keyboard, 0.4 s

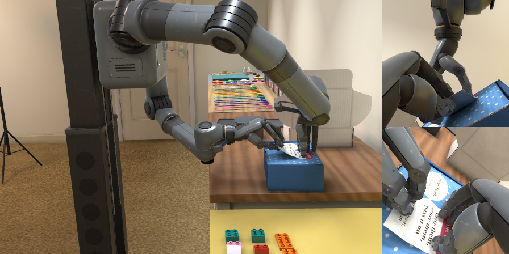R 328 372 1129, 1 100 0, 26 0 97, 29, tips 17 24 123, 26 69 124, 6 68 124, -15 70 121. L 251 353 1131, 80 59 -8, -59 81 2, 0, tips 17 -39 123, 24 -52 125, 6 -53 123, -12 -46 120. Base. Camera 1247, -1 25 97, 100 4 0

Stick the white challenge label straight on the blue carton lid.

R> r1 middle 0 1 1 L> z5 thumb -1 7 1 index 1 -7 1 middle 0 -6 1 ring 0 -7 0
